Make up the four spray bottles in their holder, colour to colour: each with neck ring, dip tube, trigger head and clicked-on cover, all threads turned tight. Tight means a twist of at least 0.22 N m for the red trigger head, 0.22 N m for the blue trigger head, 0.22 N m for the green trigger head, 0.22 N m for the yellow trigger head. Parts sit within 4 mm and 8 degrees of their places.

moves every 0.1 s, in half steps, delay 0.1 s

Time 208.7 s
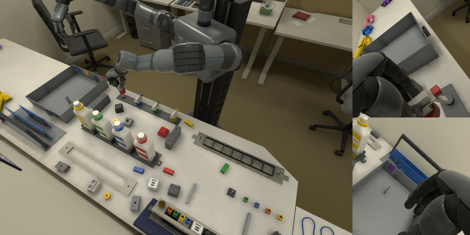C553 R353618485500600500461500408037t516520624i526573625m506574625r487540567e433607542 L423660427500600500594501466009t517467624i525441625m506441625r487459560e512577365

L543450413500470498500e578466465
L541450417500466500500t502482494i499510496m500510496e576470472
L540454422500464500500e571474480
L536458428500464498500t502480493i499510496m500510495r500500498
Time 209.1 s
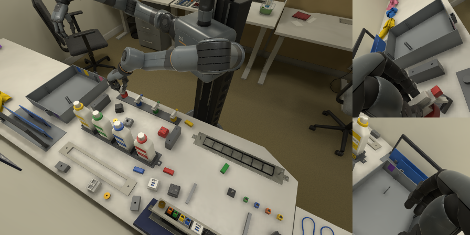C553 R353618485500600500461500408037t516520624i526573625m506574625r487540567e433607542 L432649409499600501599501488009t516467624i525442625m506442625r487458559e529570358

L530462434500462498500
L529466442498462498500
L525470446498462498500
L523472451500462498500
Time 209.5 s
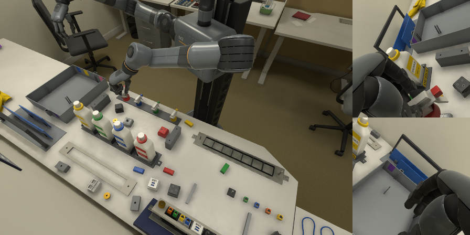C553 R353618485500600500461500408037t516520624i526573625m506574625r487540567e433607542 L440640394499600500599501516009t516467623i525442625m506442625r487458557e541566355

L521472455500464498500e528484506
L522474457500464498500e523484509
L520476461500462500500e518486507
L518478463498462500500
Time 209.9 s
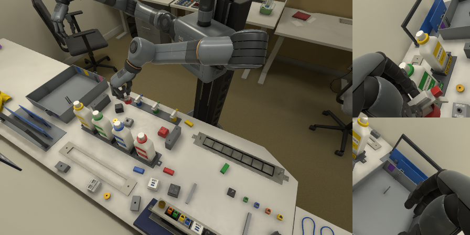C553 R353618485500600500461500408037t516520624i526573625m506574625r487540567e433607542 L445634384500600501591500542009t516467623i525442625m506442625r487458557e548564356

L518482463498464498500
L518482465500464498500
L516484467500462500500
L516486467500462500500
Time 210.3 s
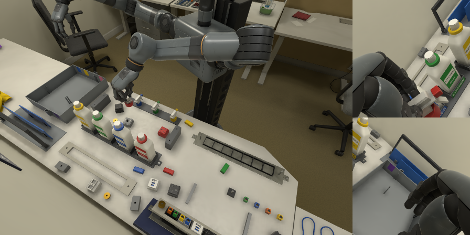C553 R353618485500600500461500408037t516520624i526573625m506574625r487540567e433607542 L449630376500600500575500566009t516467623i525442625m506442625r487458557e550562357

L516490467500464498500
L514490469500464498500t504480493r500499500e495488510
L514492471500462500500e493486512
L514492473500462500500
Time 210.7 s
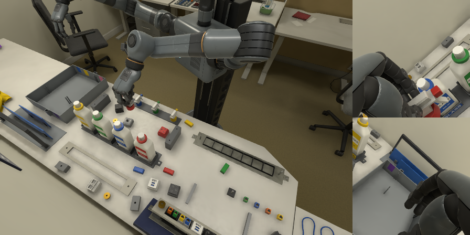C553 R353618485500600500461500408037t516520624i526573625m506574625r487540567e433607542 L452627369500600500554500584009t516467623i525442625m506442625r486458557e550560358

L514494471500464498500
L512496471498464498500
L512498473500462500500
L512496473500462500500
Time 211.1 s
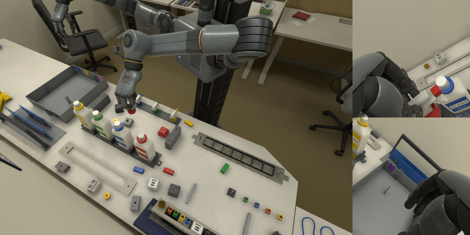C553 R353618485500600500461500408037t516520624i526573625m506574625r487540567e433607542 L455626363500600500528500596009t517467623i525441625m506442625r486457557e548558359

L512496473500464500500
L513498475500464498500e485494511
L513500475500462498500e483492511
L513500475500462500500
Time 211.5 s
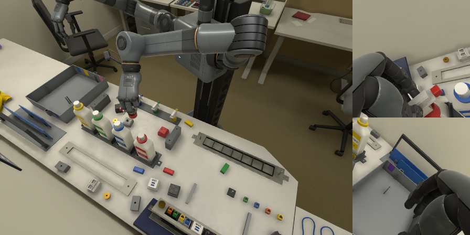C553 R353618485500600500461500408037t516520624i526573625m506574625r487540567e433607542 L458625357500600500500500600009t517467623i525441625m506442625r486457557e546558361

L513500477500464500500
L513500475500464500500
L511500475500462498500
L511500477500462498500
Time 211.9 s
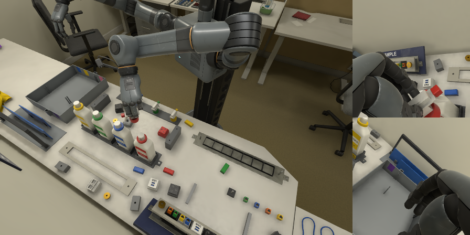C553 R353618485500600500461500408037t516520624i526573625m506574625r487540567e433607542 L461625352499600500472500596009t517467623i525441625m506442625r486457557e542557362

L511500479500464500500
L511500479500464500500
L511500477500462500500e480500509
L511500477500462500500
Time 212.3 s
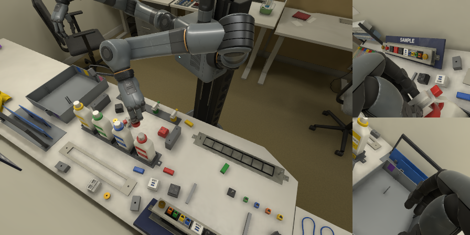C553 R353618485500600500461500408037t516520624i526573625m506574625r487540567e433607542 L463625347500600500446500584009t517467623i525441625m506442625r486457557e539558362

L509498479500464500500
L509500481500464498500e482502505
L509500481500464498500e479494515
L509500483500470500500e483492515
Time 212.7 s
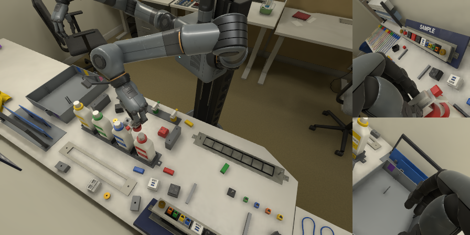C553 R353618485500600500461500408037t516520624i526573625m506574625r487540567e433607542 L465625342500600500425500566009t517467623i525441625m506442625r486457557e535559364

L505498490500478500500e488498509
L504500494500486500500
hold
hold
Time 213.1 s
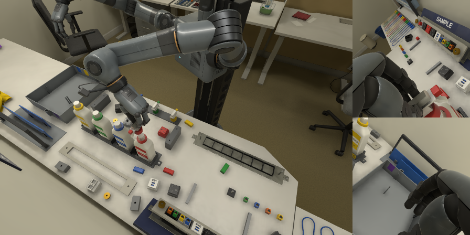C553 R353618485500600500461500408037t516520624i526573625m506574625r487540567e433607542 L466625340500600500414500551009t517467623i525441625m506442625r486457557e532558366

hold
L500498500
L504504500500502500500
L508516502500506500500
L510522501500506500500
